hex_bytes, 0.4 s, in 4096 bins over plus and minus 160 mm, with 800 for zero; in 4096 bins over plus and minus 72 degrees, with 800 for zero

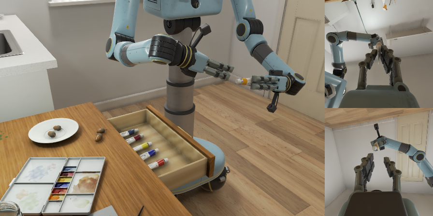R 194 304 856, 85 39 36, -38 -4 93, 28. L 293 358 892, -84 -23 -49, 54 -21 -82, 10. Camera 589, 0 45 89, 100 0 0

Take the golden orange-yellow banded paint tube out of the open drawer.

8807C48A975B7A4B2FBA47C77AE7D18067A191BEC2
